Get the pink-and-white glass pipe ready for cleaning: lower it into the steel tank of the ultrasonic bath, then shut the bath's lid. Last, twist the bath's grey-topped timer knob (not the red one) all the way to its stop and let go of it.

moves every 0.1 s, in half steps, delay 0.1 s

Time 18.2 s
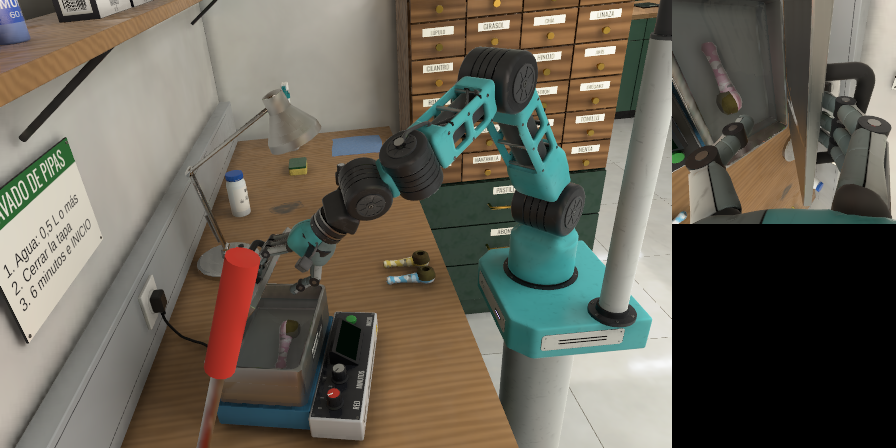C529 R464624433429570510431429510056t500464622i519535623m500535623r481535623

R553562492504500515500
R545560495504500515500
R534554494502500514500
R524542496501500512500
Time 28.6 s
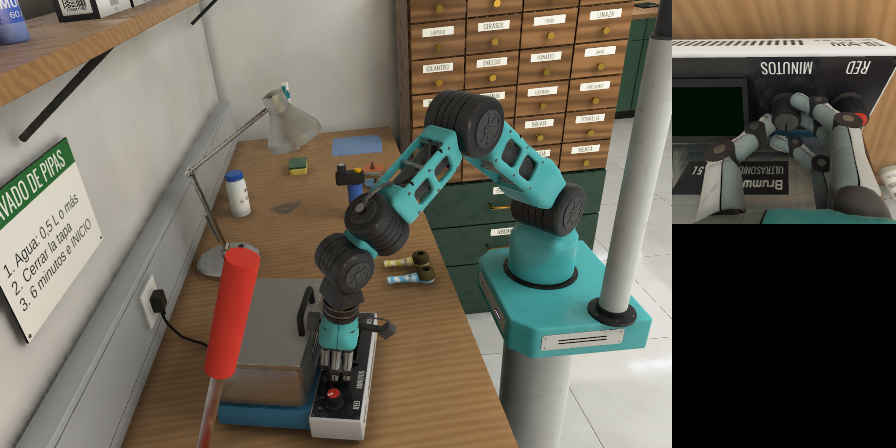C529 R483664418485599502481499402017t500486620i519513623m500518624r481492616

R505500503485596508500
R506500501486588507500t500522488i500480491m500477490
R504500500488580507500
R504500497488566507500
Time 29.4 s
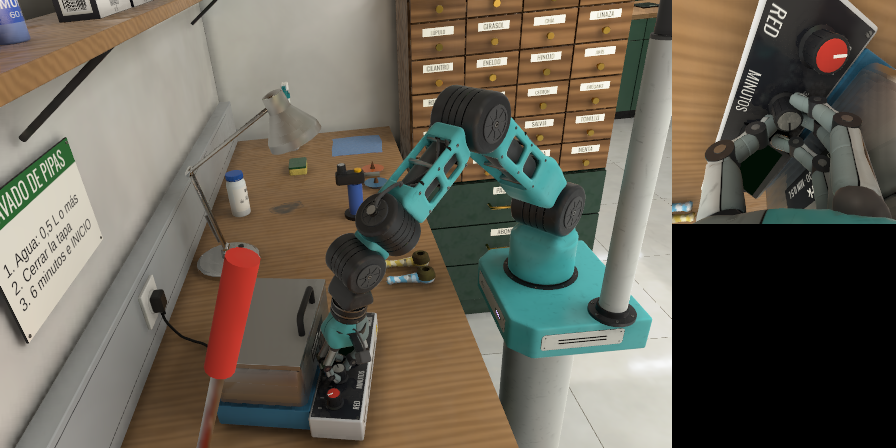C529 R485664419480598503408482465016t500488619i519512623m500519624r481493617

R499500497496518503500r500498499
hold
hold
hold
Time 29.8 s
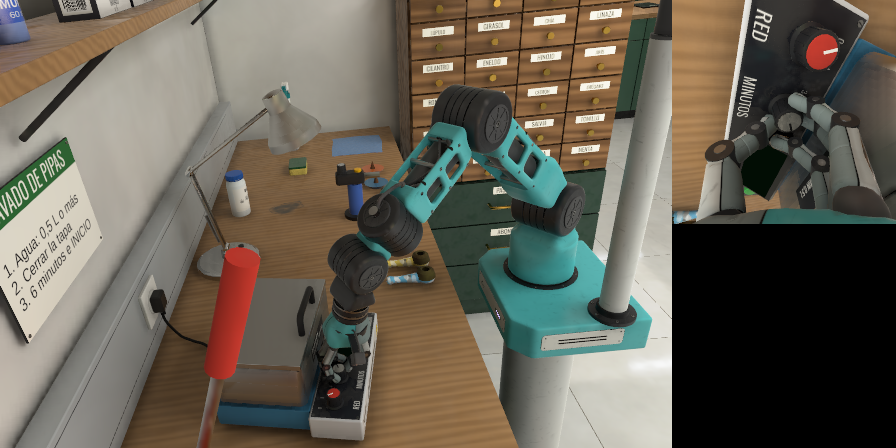C529 R485665419479598503405481475017t500488619i519511623m500519624r481492616

Rt500511496i500491497m500486496
Rt500500499i500499500m500499500r500501500
Rt500499500i500501500m500501500
hold
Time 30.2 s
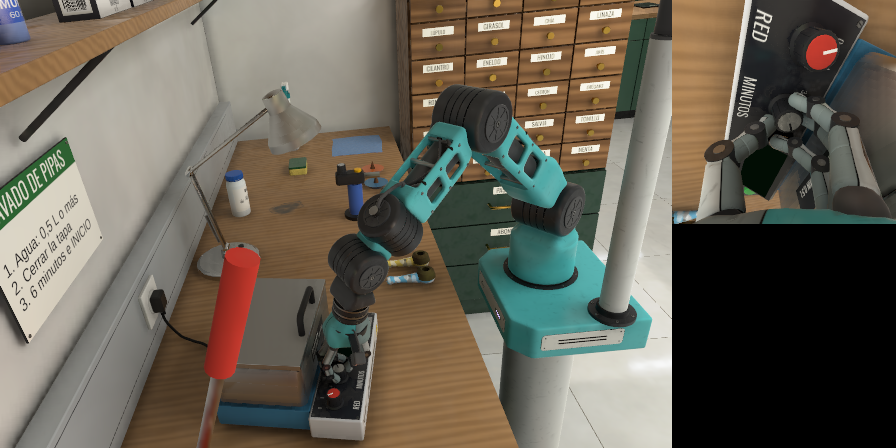C529 R485664419479598503405481475019t500486620i519512624m500520625r481492616

Rt500500499i500501500m500501500r500502501
Rt500500499i500501500r500502501
Rt500496500i500506499m500504499r500506501
Rt500489501i500513499m500506499r500517504
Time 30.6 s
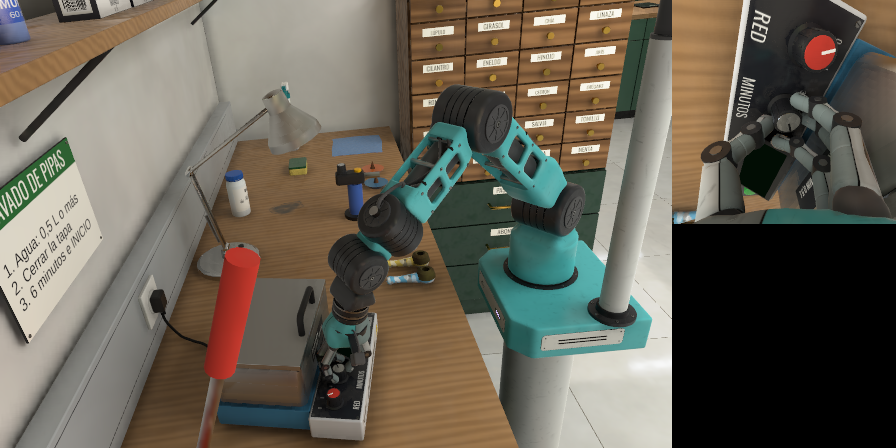C529 R485664418479598503405480475022t500484619i519513624m500521625r481494617

Rt500484502i500514499m500507499r500520505
Rt500488502i500509500m500504499r500523505
Rt500494501m500500499r500519503
Rt500499501r500513502
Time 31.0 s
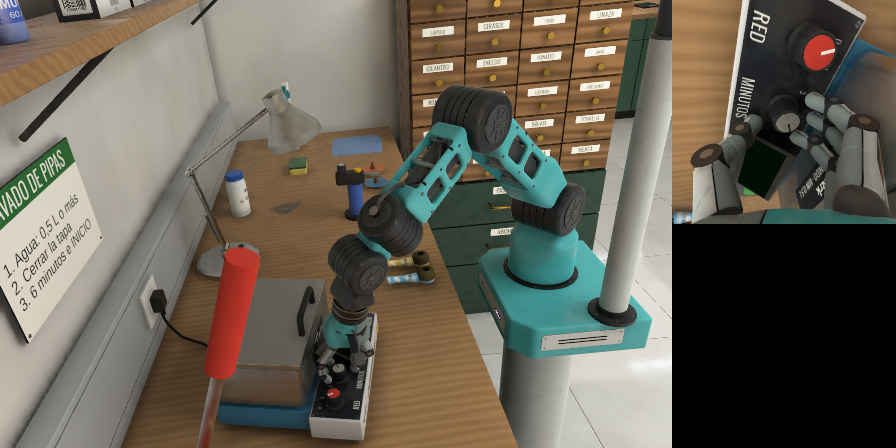C529 R485664418479598503405480475041t500472621i519526623m500527624r481515622

R502496501t500502500r500508501
R502492501
R504482500499500502500
R507470499t500501500
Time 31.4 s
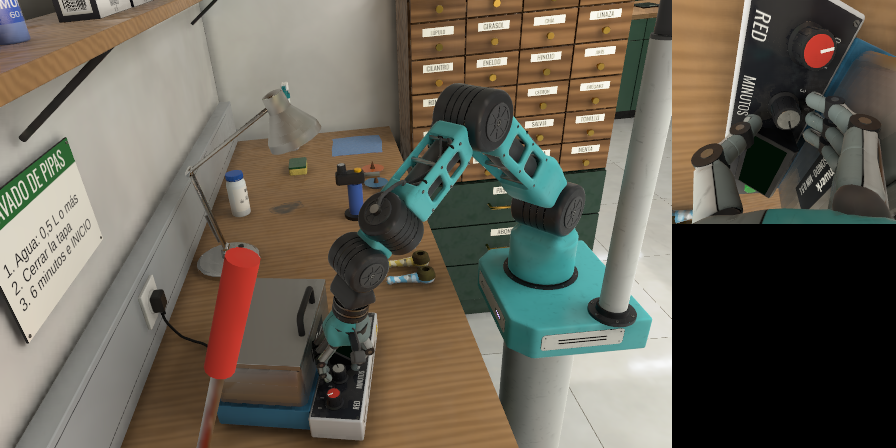C529 R485664419479598503405480475039t500472622i519526623m500526623r481525623

R517454497501500507500
R529438494503500512500
R544426492504500520500
R553416492505500527500
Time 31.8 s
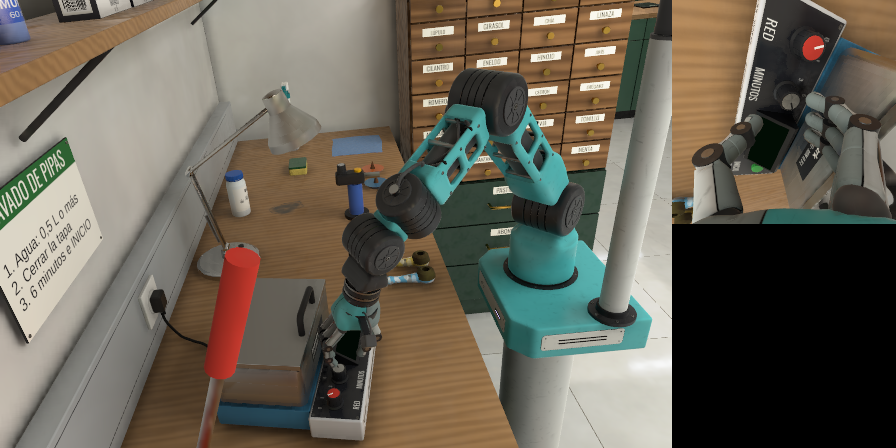C529 R489653418472596504407474475039t500473621i519526623m500526623r481525623

R554420493504500529500
R550430493503500526500
R538446494504500520500
R525464494503500512500
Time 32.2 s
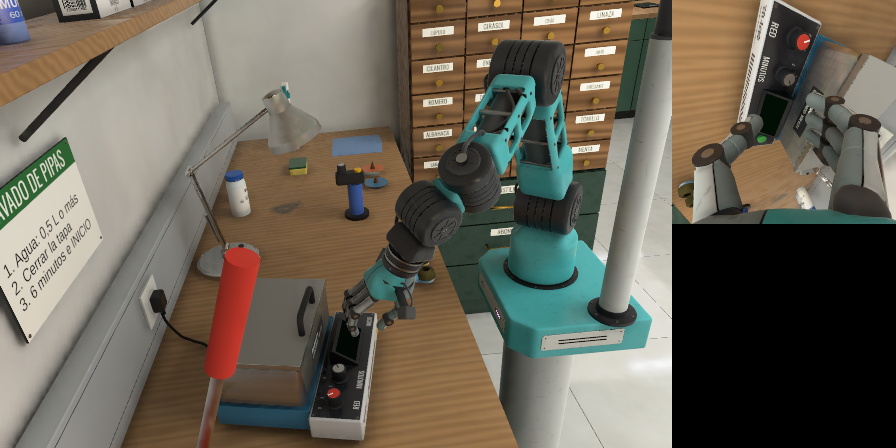C529 R500637416455589506413457475038t500473621i519526623m500526623r481525623

R512482497501500507500
R506492501
hold
hold
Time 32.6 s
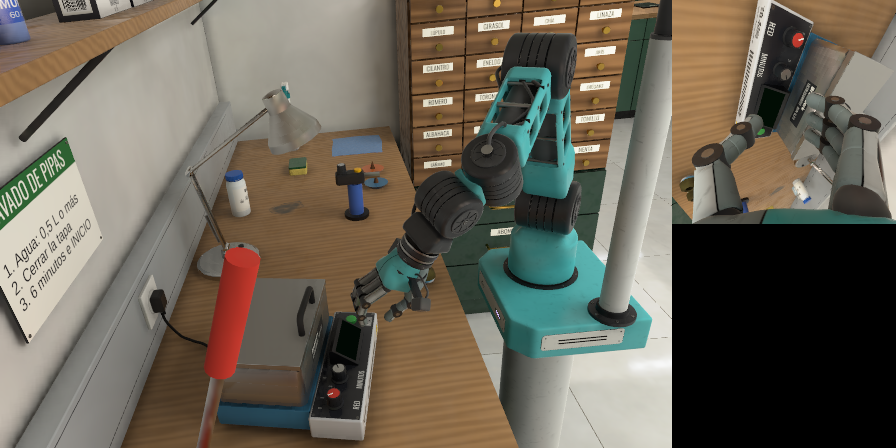C529 R502633416451587507415454474038t500473621i519526623m500526623r481525623

hold
hold
hold
hold
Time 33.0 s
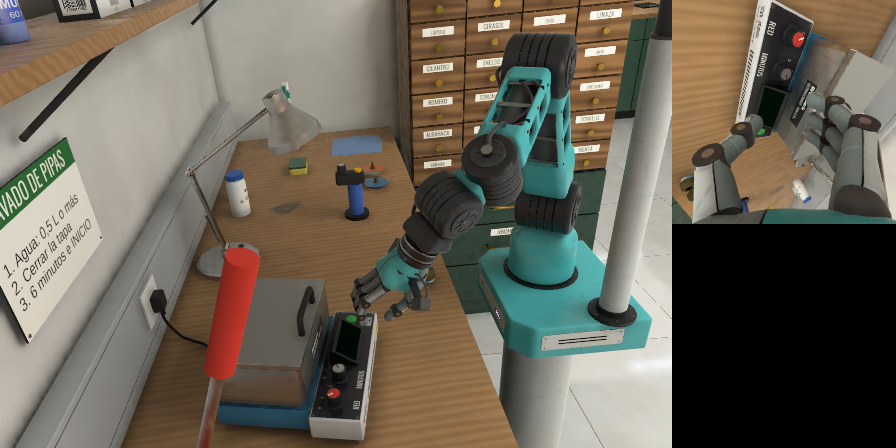C529 R502633416451587507415454474038t500473621i519526623m500526623r481525623

hold
hold
hold
hold
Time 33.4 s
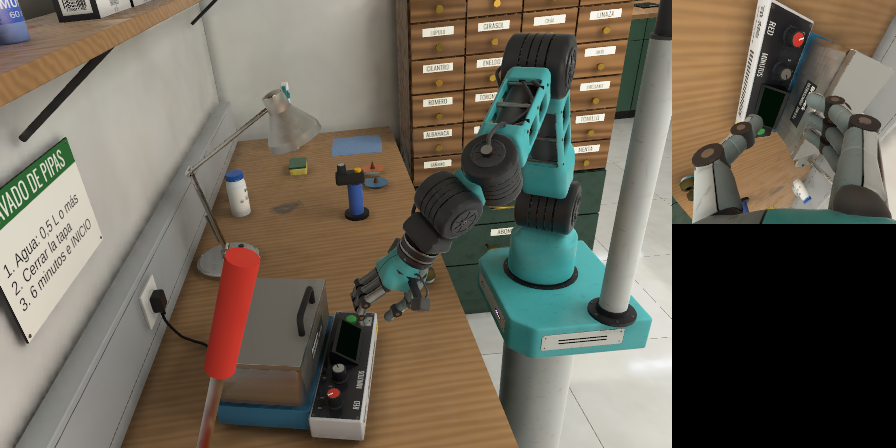C529 R502633416451587507415454474038t500473621i519526623m500526623r481525623

hold
hold
hold
hold
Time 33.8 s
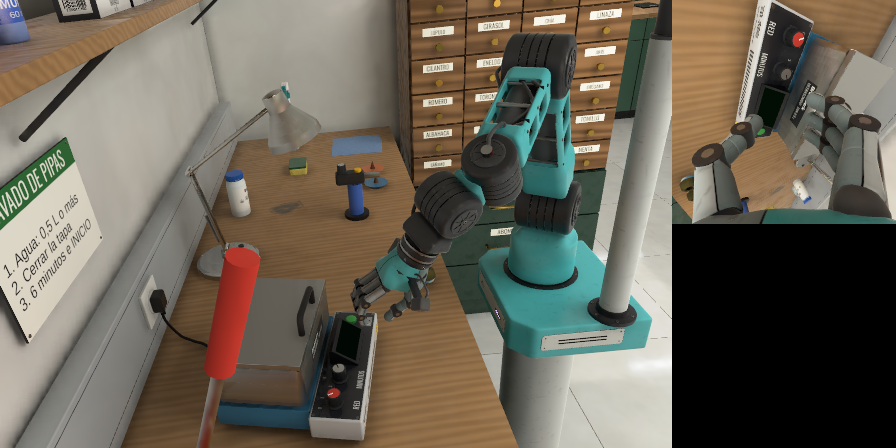C529 R502633416451587507415454474038t500473621i519526623m500526623r481525623

hold
hold
hold
hold
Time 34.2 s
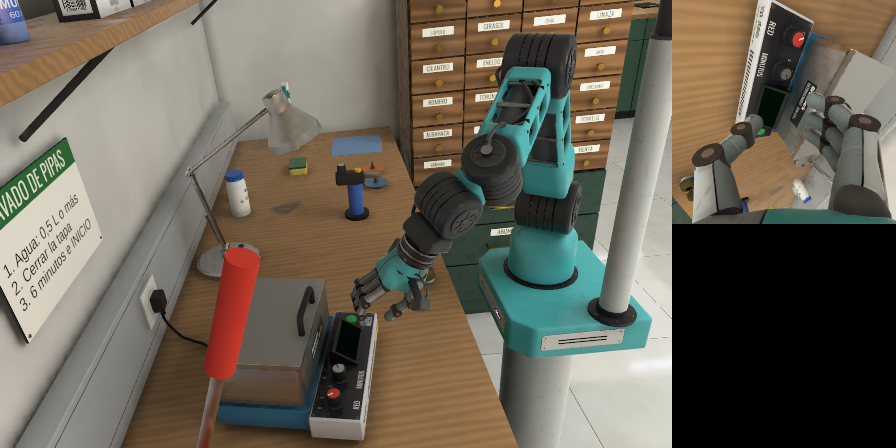C529 R502633416451587507415454474038t500473621i519526623m500526623r481525623

done
